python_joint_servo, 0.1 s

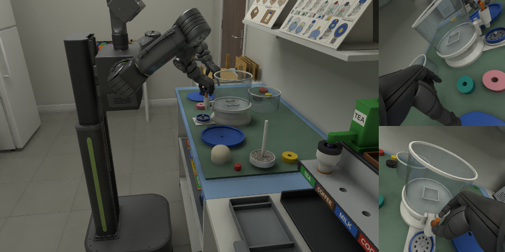R joints 130 12 -119 128 71 -67 146, 421 20 153, 9 26 -96, 94 -35 0, 9, tips 13 24 105, 13 55 105, 6 36 62, -8 34 55, -18 34 49. L joints 110 72 -112 109 104 -49 -16, 499 268 129, 1 0 -100, -67 74 -1, 54, tips 13 7 104, 13 -82 106, 5 -36 63, -8 -34 56, -18 -32 51. Torso joints 639. Base. Camera 173 -1239 603, 12 89 -43, 99 -13 -1
right.servo_j([2.267, 0.204, -2.081, 2.238, 1.238, -1.177, 2.555])
right.gripper.move(0.009)
right.move_thumb(0.013, 0.024, 0.105)
right.move_index(0.013, 0.055, 0.105)
right.move_middle(0.006, 0.036, 0.062)
right.move_ring(-0.008, 0.034, 0.055)
right.move_little(-0.018, 0.034, 0.049)
left.servo_j([1.921, 1.256, -1.961, 1.905, 1.817, -0.848, -0.283])
left.gripper.move(0.054)
left.move_thumb(0.013, 0.007, 0.104)
left.move_index(0.013, -0.082, 0.106)
left.move_middle(0.005, -0.036, 0.063)
left.move_ring(-0.008, -0.034, 0.056)
left.move_little(-0.018, -0.032, 0.051)
torso.move(0.639)
base.move(0.000, 0.000, 0.000)

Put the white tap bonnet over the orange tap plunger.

right.servo_j([2.316, 0.294, -2.079, 2.276, 1.267, -1.158, 2.441])
right.move_thumb(0.013, 0.023, 0.105)
right.move_middle(0.006, 0.036, 0.063)
left.servo_j([1.895, 1.323, -1.953, 1.883, 1.825, -0.857, -0.465])
left.gripper.move(0.037)
left.move_thumb(0.013, -0.007, 0.104)
left.move_index(0.013, -0.073, 0.105)
left.move_middle(0.006, -0.036, 0.063)
left.move_ring(-0.009, -0.034, 0.055)
left.move_little(-0.018, -0.032, 0.050)
